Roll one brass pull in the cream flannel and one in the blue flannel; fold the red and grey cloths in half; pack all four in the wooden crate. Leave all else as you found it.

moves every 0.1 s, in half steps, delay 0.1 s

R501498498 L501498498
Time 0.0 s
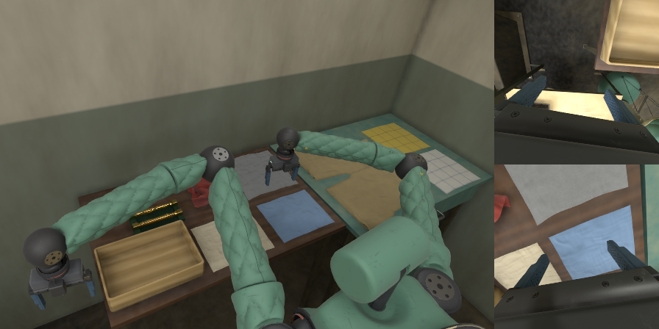C538 R551738521500600500594500535110e675700509 L396723372500600500594500535110e488667456

R501496498 L501496498
R501490498e492500502 L501490498e506504507
R500482498e492492502 L501484498e506496507
R500476498e492484502 L501476498e506490507
R501470498e492480502 L501470498e504484507
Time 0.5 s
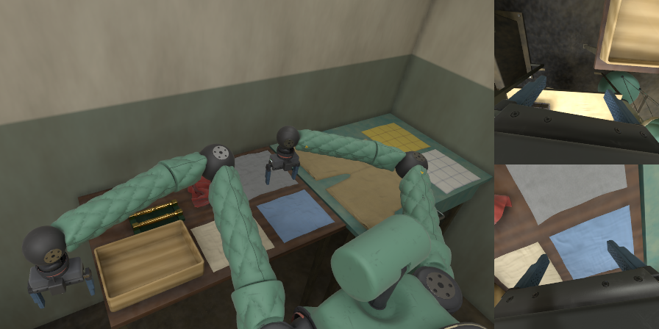C538 R551735521500600500594500535110e675698509 L396721372500600500594500535110e488666456

R501464498e492474502 L500464498e504478507
R501456498e492466502 L500458498e506470507
R501452498e492464502 L501452498e505468505
R501446498e492462502 L501446498e507464504
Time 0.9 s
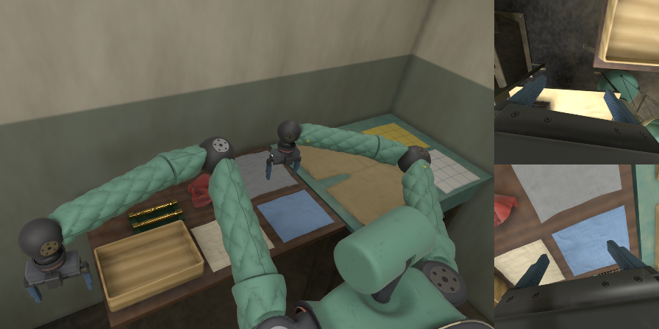C538 R551728521500600500594500535110e675691509 L396714372500600500594500535110e488659456

R502448500e492462502 L501448498e505466505
R500450500e492462502 L502450500e506468507
R500452498e492462502 L502452500e506468507
R501452498e492462502 L500452498e506466507
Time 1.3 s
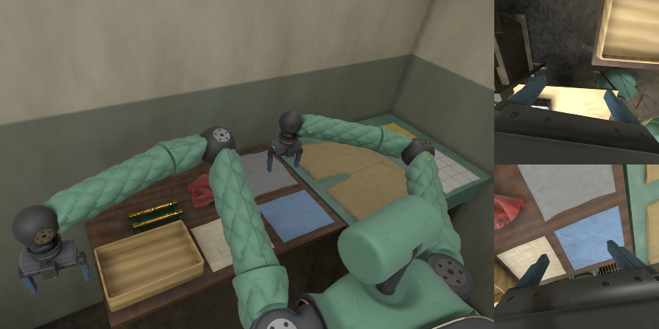C538 R551718521500600500594500535110e675682509 L396704372500600500594500535110e488650455

R501454498e492464502 L500454498e503468505
R501456498e492466502 L501458498e504470507
R501456498e492464502 L501456498e506468507
R501456498e492464502 L501456498e506470507
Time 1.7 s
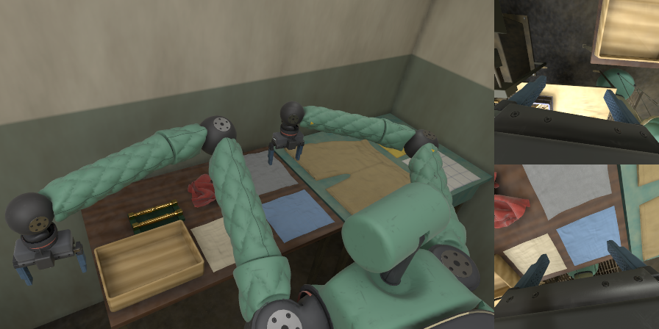C538 R551708521500600500594500535110e675671509 L396694372500600500594500535110e488639455

R501458498e492468502 L501458498e506472507
R501456498e490468502 L501458498e506472507
R501456498e492466502 L501456498e506470507
R501456498e492466502 L501456498e506470507
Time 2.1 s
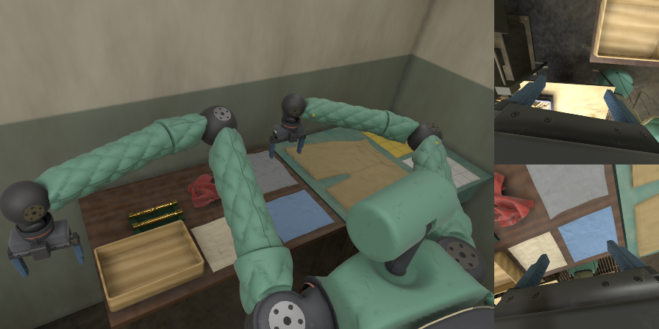C538 R551701521500600500594500535110e675665509 L396687372500600500594500535110e488633455

R501458498e490466502 L501458498e506472507
R501456498e490466502 L501456498e506472507
R500458498e490468502 L501458498e504472507
R501454498e491466504 L501456498e506470507
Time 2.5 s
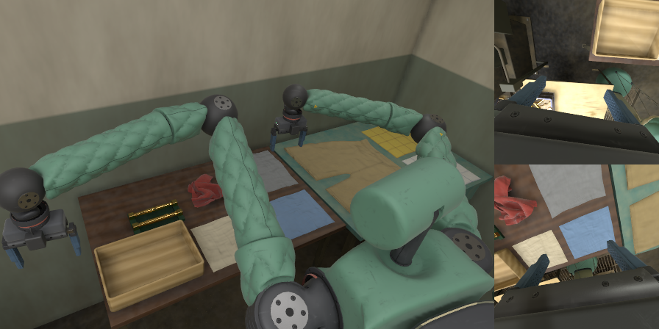C538 R551692521500600500594500535110e675657509 L396678372500600500594500535110e488624455

R501452498e490462502 L500454498e506468507
R501458498e492466502 L501458498e506472507
R501460498e490468502 L501458498e506472507
R501458498e490468502 L501458498e506472507
